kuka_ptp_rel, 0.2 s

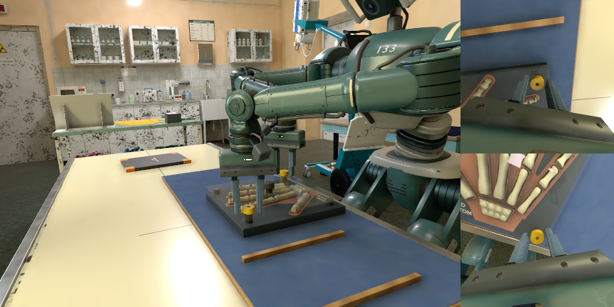R joints 89 33 -103 124 82 -80 -123, 330 -87 793, 0 -1 -100, 57 -82 1, 35. L joints 83 24 -91 76 -96 85 123, 539 114 793, 0 0 -100, 94 -33 0, 35. Torso joints 292. Base. Camera 783 657 1034, -35 -91 -21, -93 37 -4

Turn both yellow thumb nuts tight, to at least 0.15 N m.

R: PTP_REL {A1 0.47, A2 -0.07, A3 -0.54, A4 0.01, A5 0.08, A6 0.47, A7 -21.25}
L: PTP_REL {A1 -0.48, A2 -0.11, A3 0.73, A4 -0.16, A5 -0.59, A6 0.47, A7 20.99}
